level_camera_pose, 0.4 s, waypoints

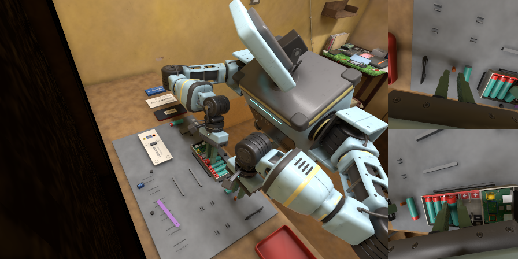R 94 622 510, -1 94 -35, -54 29 79, 17. L 171 604 361, 1 100 0, -51 1 86, 17. Base. Camera 1483, 3 68 73, 100 -5 0
R524656378499594465446529579017 L543651340501600500449501586017 B500500500

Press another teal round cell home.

R523656378512596473450529582000
